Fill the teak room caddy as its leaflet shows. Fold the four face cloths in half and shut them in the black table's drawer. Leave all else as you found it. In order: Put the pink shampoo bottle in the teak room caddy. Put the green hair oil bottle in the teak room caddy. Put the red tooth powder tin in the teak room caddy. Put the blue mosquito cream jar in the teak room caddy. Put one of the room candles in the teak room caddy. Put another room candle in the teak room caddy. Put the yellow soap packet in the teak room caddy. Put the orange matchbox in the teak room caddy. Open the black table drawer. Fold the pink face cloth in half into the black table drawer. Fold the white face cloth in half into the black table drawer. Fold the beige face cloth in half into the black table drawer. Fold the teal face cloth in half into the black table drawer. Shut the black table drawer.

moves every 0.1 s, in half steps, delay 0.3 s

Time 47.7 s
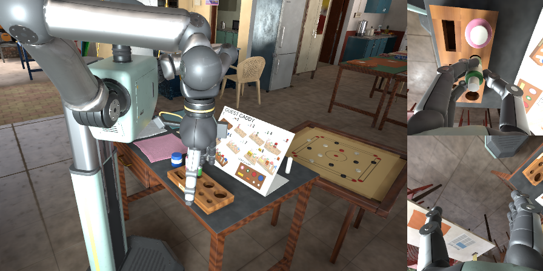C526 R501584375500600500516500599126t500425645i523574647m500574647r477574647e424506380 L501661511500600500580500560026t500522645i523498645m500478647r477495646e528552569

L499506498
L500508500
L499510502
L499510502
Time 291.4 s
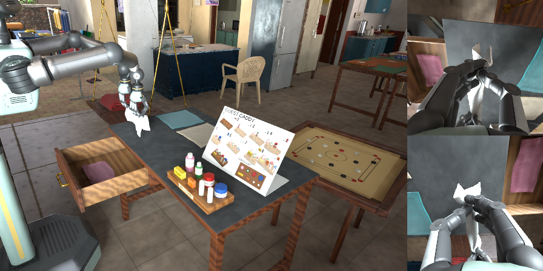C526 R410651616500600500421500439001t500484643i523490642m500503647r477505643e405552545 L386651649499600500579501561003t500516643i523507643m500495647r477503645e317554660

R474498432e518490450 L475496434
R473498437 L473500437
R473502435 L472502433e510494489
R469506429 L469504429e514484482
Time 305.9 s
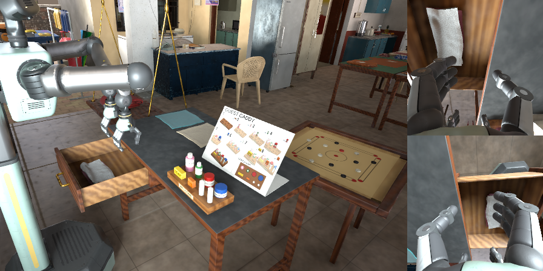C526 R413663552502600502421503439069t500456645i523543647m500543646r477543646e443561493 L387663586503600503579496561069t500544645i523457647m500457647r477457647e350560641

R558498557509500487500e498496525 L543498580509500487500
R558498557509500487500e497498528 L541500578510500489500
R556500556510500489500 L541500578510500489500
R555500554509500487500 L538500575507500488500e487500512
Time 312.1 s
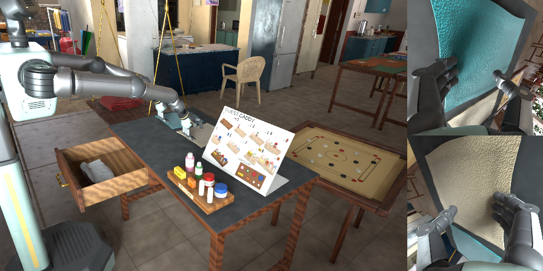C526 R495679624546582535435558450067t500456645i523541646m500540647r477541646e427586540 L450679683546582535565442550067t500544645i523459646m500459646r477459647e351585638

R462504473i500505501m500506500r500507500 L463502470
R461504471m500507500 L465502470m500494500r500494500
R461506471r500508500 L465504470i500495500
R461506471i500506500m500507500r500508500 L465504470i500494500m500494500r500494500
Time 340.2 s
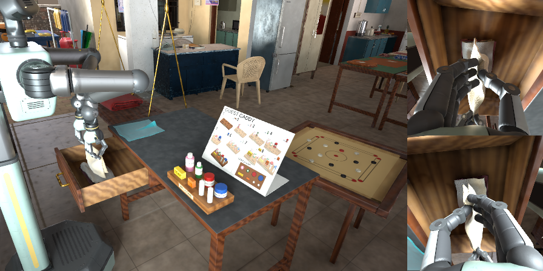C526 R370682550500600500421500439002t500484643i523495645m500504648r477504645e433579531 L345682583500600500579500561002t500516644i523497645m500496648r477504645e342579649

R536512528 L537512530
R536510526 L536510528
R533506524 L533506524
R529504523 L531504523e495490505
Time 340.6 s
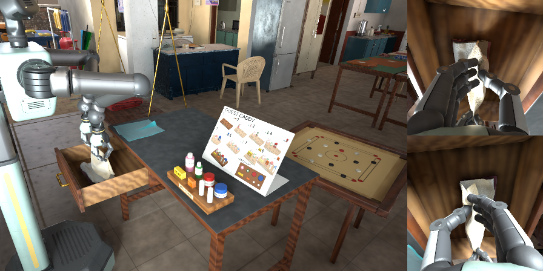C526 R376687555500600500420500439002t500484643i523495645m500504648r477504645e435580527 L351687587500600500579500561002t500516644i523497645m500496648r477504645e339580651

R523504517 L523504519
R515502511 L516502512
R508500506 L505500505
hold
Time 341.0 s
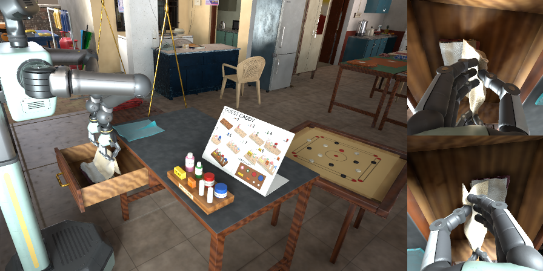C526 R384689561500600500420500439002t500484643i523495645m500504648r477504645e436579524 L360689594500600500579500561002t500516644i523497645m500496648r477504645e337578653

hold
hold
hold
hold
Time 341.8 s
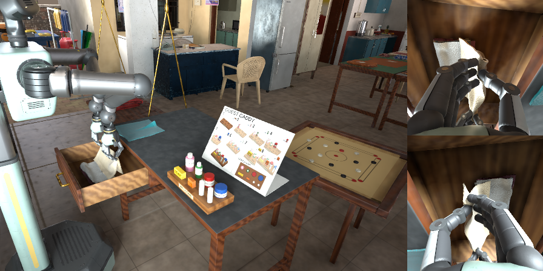C526 R386690562500600500421500439002t500484643i523495645m500504648r477504645e436579524 L361690595500600500579500561002t500516644i523497645m500496648r477504645e337578653

hold
hold
hold
hold
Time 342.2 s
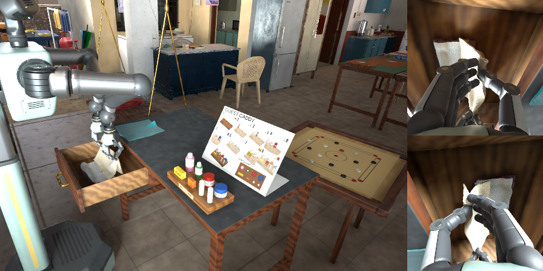C526 R386690562500600500421500439002t500484643i523495645m500504648r477504645e436579524 L361690595500600500579500561002t500516644i523497645m500496648r477504645e337578653

hold
hold
hold
R505492503 L505492505
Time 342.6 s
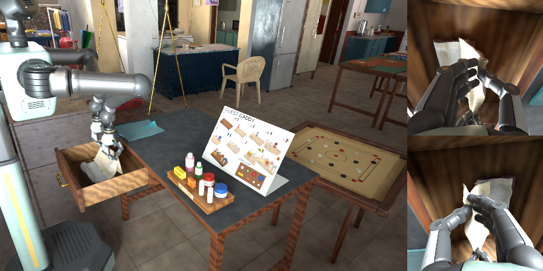C526 R386690562500600500421500439002t500484643i523495645m500504648r477504645e436579524 L361690595500600500579500561002t500516644i523497645m500496648r477504645e337578653

R510484508 L511484510
R516478512498500499500 L516478512
R518474514 L519474516
R519474516 L519474516
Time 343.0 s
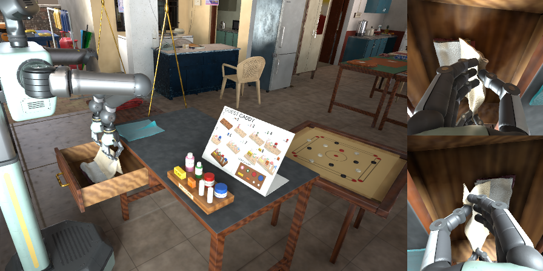C526 R386689563500600500421500439002t500484643i523495645m500504648r477504645e436579524 L362689595500600500579500561002t500516644i523497645m500496648r477504645e337578653

R518476514 L516478514
R513482509 L513482511
R508486506 L510486506
R503492503
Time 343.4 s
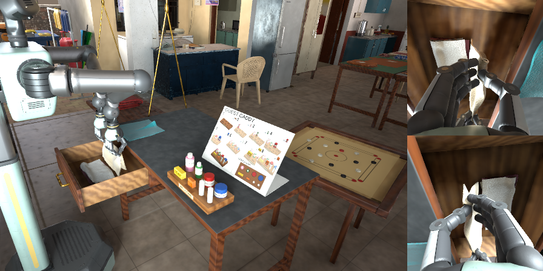C526 R390684566500600499421500439002t500484643i523495645m500504648r477504645e437575524 L365684599500600500579500561002t500516644i523497645m500496648r477504645e336574654

hold
hold
hold
hold
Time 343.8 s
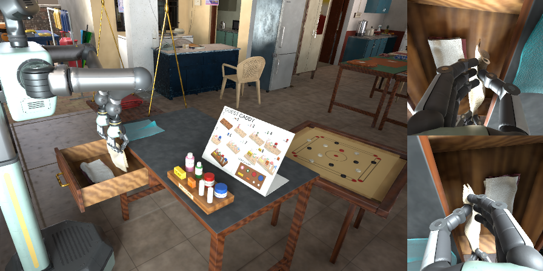C526 R393682568500600499421500439002t500484643i523495645m500504648r477504645e437572523 L368682601500600500579500561002t500516644i523497645m500496648r477504645e335572655

hold
hold
hold
hold
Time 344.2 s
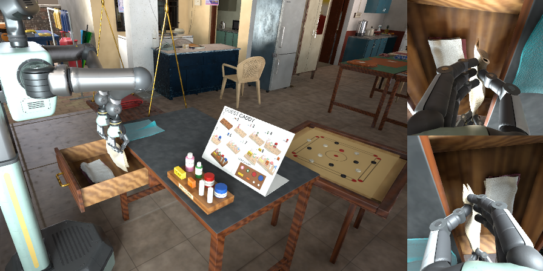C526 R393682568501600499421500439002t500484643i523495645m500504648r477504645e437572523 L368682601500600500579500561002t500516644i523497645m500496648r477504645e335572655

hold
hold
hold
hold
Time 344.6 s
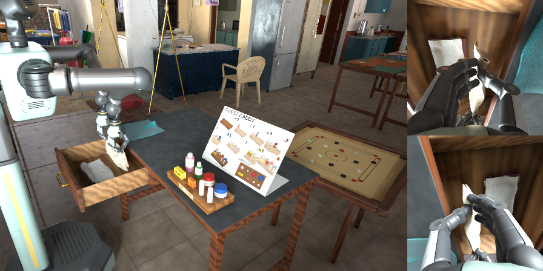C526 R393682568501600499421500439002t500484643i523495645m500504648r477504645e437572523 L368682600500600500579500561002t500516644i523497645m500496648r477504645e335572655

hold
hold
hold
R495508495e501500502 L495506495
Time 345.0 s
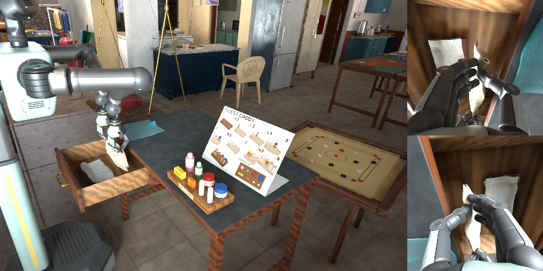C526 R393682568500600499421500439002t500484643i523495645m500504648r477504645e437572523 L368682600500600500579500561002t500516644i523497645m500496648r477504645e335572655

R489518490502498501500 L490516492
R484524486 L482524486
R479526483 L477524481
R474522480 L474522478
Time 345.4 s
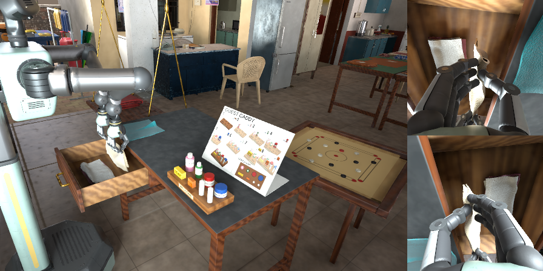C526 R392683567500600500421500439002t500484643i523495645m500504648r477504645e437573523 L367683600500600500579500561002t500516644i523497645m500496648r477504645e335573654

R469520477 L469520477
R469520477 L469520477
R469522477 L471522477e512516489
R472522478 L472522478e510518489
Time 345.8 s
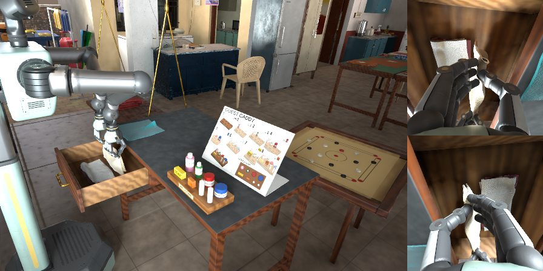C526 R388688564500600500421500439002t500484643i523495645m500504648r477504645e437577524 L363688597500600500579500561002t500516644i523497645m500496648r477504645e336577653

R474522478 L472522478
R474524478 L472524478
R472524480 L474524480
R472526480 L474526480
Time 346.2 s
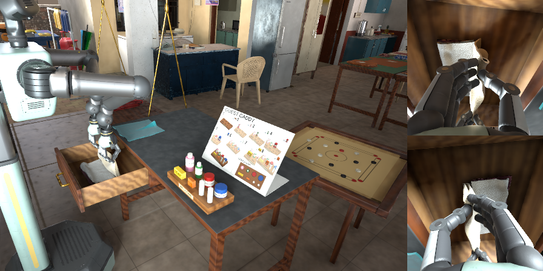C526 R381693559500600500421500439002t500484643i523495645m500504648r477504645e435584525 L356693592500600500579500561002t500516644i523497645m500496648r477504645e338583651

R474526480e491524506 L474526480
R476526479e488522509 L474526480
R474528480 L474526480
R474528480 L474528480
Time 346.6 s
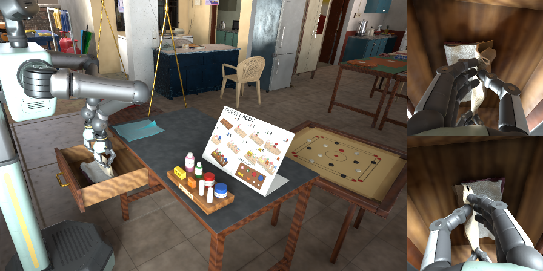C526 R376699555500600500421500439002t500484643i523495645m500504648r477504645e433590527 L351699587500600500579500561002t500516644i523497645m500496648r477504645e338589649

R474526480 L474526480
R474526480 L474526480e493538487
R474526480e489540490 L475526482e479548491
R477524481e490548478 L475524482e480542495
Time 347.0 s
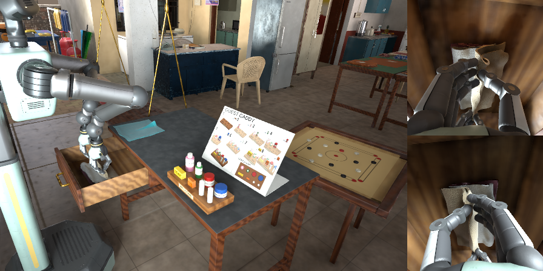C526 R371704551500600500421500439002t500484643i523495645m500504648r477504645e431594528 L346704584500600500579500561002t500516644i523497645m500496648r477504645e339594647

R479520483e491538482 L477520483e489530490
R484516486 L484514486
R487510491 L487510491
R492504494 L492506494
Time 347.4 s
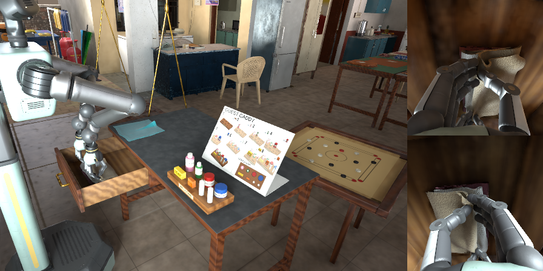C526 R366710547500600500421500439002t500484643i523495645m500504648r477504645e429603526 L341710580500600500579500561002t500516644i523497645m500496648r477504645e336603646

hold
hold
hold
R498500499t500502499i500503501m500494497r500502501 L498498499502500501500t500496499i500498500m500506497r500498501
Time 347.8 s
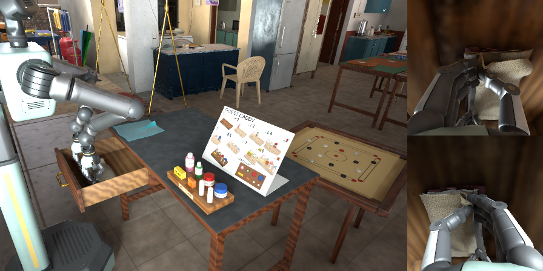C526 R363713545500600500421500439002t500484643i523495645m500504648r477504645e427606525 L338713577500600500579500561002t500516644i523497645m500496648r477504645e335606644

Rt500497500i500514502m500505499r500509502 Lt500502500i500490501m500495498r500487502
R495498497t500492501i500525502m500517499r500517502 L495496497500498500500t500509501i500482502m500483499r500478502
R495496495t500490502i500521501m500515499r500518501 L495496497t500511501i500482501m500485498r500475501
Ri500517500m500516499 L495498495500500500500i500487501m500484500r500483501
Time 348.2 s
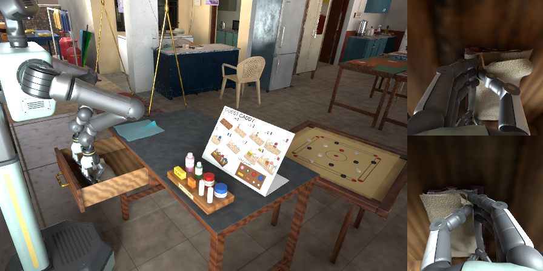C526 R363713545500600500421500439003t500483643i523499645m500505648r477507645e427607525 L338713577500600501579500561003t500516644i523494645m500495648r477501645e336606643

R495498497499498498500i500510500m500510500 L495498495i500493500r500490500
R495498497 Lr500495500
R495498497 L497496497m500498500
R497498497
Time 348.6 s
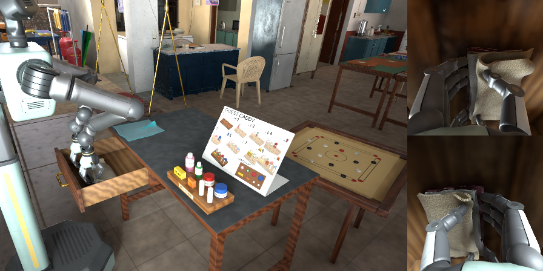C526 R362712544500600500421500439030t500475645i523522646m500522646r477524646e427607526 L337712577500600500579500561031t500525645i523476647m500477647r477477647e336607643

R497498497 L497498497
hold
hold
hold
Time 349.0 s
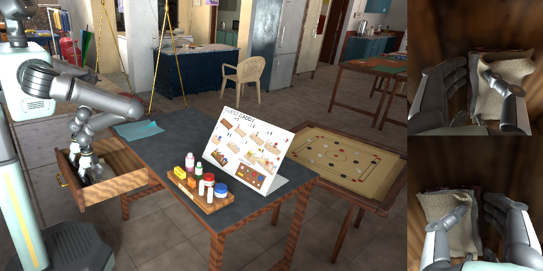C526 R362712544500600500421500438033t500474645i523524646m500525647r477525646e426607526 L337712576500600500579500561033t500526645i523475647m500475647r477475647e336607643

R500484500500502500500 L500484500
R501468502 L502468501
R506458507 L506460507
R511458512 L511460510
R523464519500502500500 L522464515
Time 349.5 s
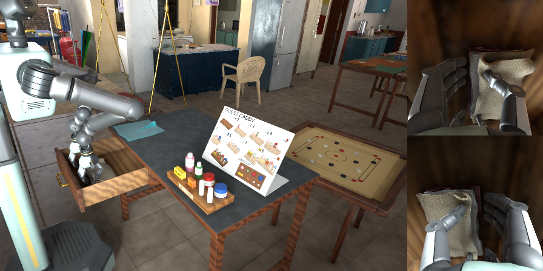C526 R362711544500600500421500439033t500474645i523525646m500525647r477525646e427607526 L337711576500600500579500561033t500526645i523475647m500475647r477475647e336606643

R533472524 L534472518
R539480529 L543480522
R539490529 L545490523
R536504528 L541498522e499478511
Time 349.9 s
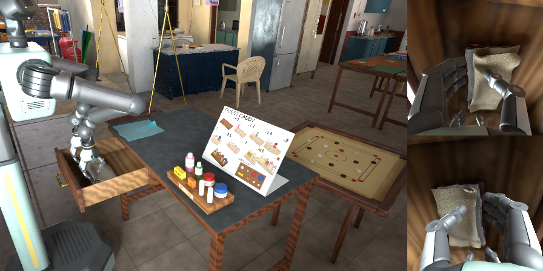C526 R365703546500600500420500439033t500474645i523525646m500525647r477525646e429600527 L339703579500600500579500561033t500526645i523475647m500475647r477475647e338600646

R531514523 L534502520
R522518515 L526506514
R513516511 L519506510
R507508504 L507504504
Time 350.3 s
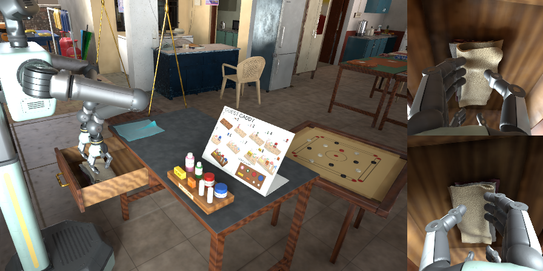C526 R373701553500600500420500440033t500474645i523525646m500525647r477525646e433595524 L349700584500600500579500561033t500526645i523475647m500475647r477475647e338594648

hold
hold
hold
R498502501 L496500507495500503500
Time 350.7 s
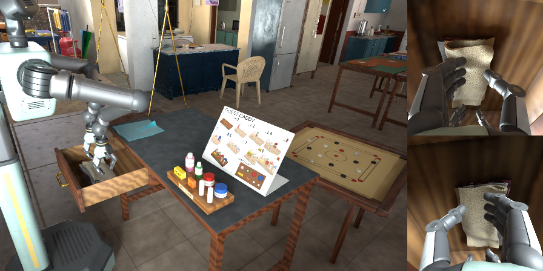C526 R377704556500600500420500440033t500474645i523525646m500525647r477525646e433596523 L354702586499600500579500561033t500526645i523475647m500475647r477475647e338594648

R498506501 L493502514492500508500
R498508499 L493502520489500513500
R498508499 L491504521486502516500
R499508498 L490508519484500519500
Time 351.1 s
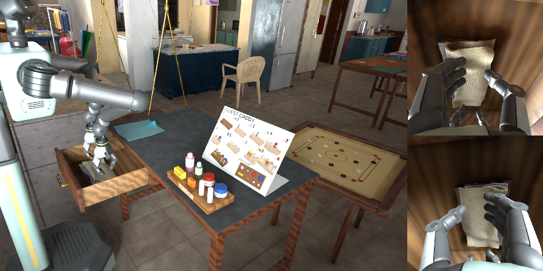C526 R377705556500600500420500440033t500474645i523525646m500525647r477525646e433596523 L353702587498600498579503561033t500526645i523475647m500475647r477475647e336594649

R499510498 L491512515484500519500
R499510498 L494512510486500518500
R499510498e499500504 L497514505488500516500
R498508499 L498518499
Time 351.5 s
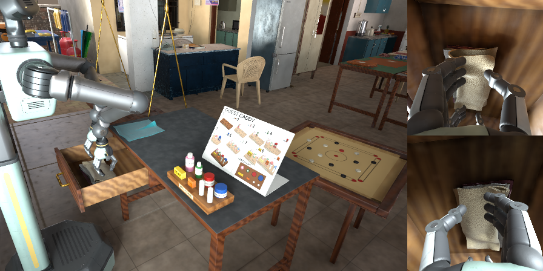C526 R377707556500600500420500440033t500474645i523525646m500525647r477525646e432598523 L351704592483598486577522559033t500526645i523475647m500475647r477475647e330593654

R498508501 L497522495499500502500
R499510498 L498520492
R499510498 L499518488
R499508498 L498514484
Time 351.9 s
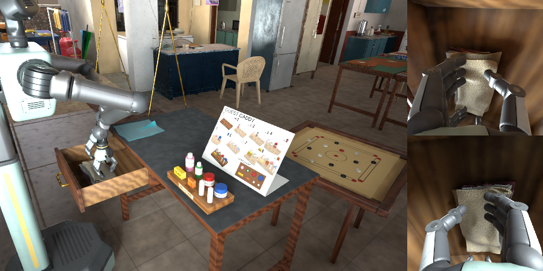C526 R377709556500600500420500440033t500474645i523525646m500525647r477525646e432598523 L350707592476595481576531558033t500526645i523475647m500475647r477475647e330595653

R499508498 L497508482
R499506498498498501500 L498504484
R498504499 L499502488
R498500499500500500500
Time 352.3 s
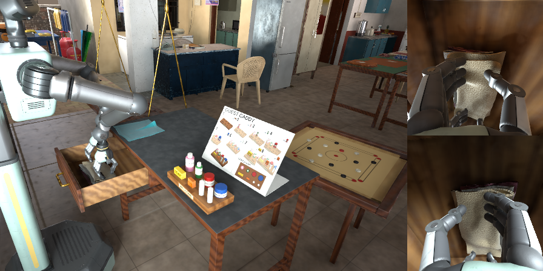C526 R377712556500600500420500440033t500474645i523525646m500525647r477525646e432600523 L350711589476595481576531558033t500526645i523475647m500475647r477475647e332599651

L499498496
hold
hold
hold
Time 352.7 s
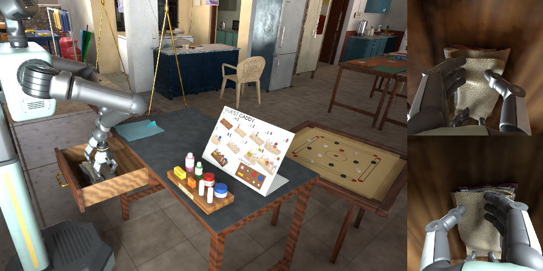C526 R377712555500600499421500439033t500474645i523525646m500525647r477525646e431600523 L350711587476595481575531558033t500526645i523475647m500475647r477475647e333599650

R500502500 L499502498
R499506498 L499504498
R498508499 L499506498
R498508501 L501506498
R500508500 L501506498
R499508498 L499506498
